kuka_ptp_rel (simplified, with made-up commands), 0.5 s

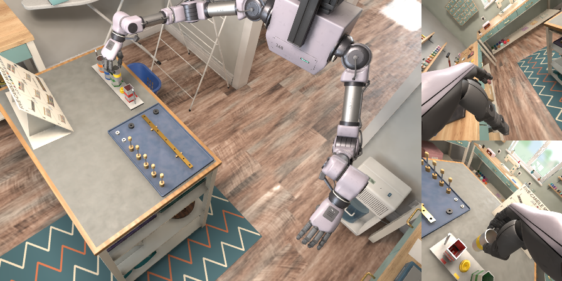R joints 12 64 74 76 -60 -23, 481 -671 217, 0 0 -100, 100 9 0, 28, tips 15 26 124, 22 68 125, 5 68 125, -12 43 55, -28 40 51. L joints 32 28 98 28 -92 4, 592 425 293, 0 0 -100, -100 0 0, 96, tips 15 12 123, 26 -105 124, 5 -106 125, -16 -106 122, -40 -102 103. Torso joints 784. Base. Camera 1145 321 1292, -49 -30 -82, -62 78 9

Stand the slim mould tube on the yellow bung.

R: PTP_REL {A1 0.11, A2 -0.05, A3 -0.06, A4 -0.06, A5 -0.06, A6 -0.04}
R: GRIP(12.6)
L: PTP_REL {A1 0.05, A2 -0.03, A3 -0.04, A4 -0.03, A5 0.01, A6 -0.02}
SET_base({forward -37.5, left -30.2, turn_left 0.07})
